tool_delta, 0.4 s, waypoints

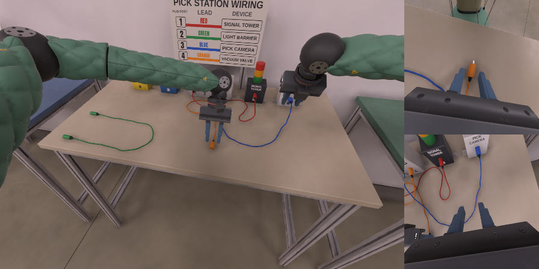R 297 349 532, 10 90 43, 97 0 -23, 32. L 40 493 497, -8 90 -43, -98 1 20, 32. Camera 1384, 0 69 73, 100 0 0

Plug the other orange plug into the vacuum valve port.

R500500500 L500500515499500501500
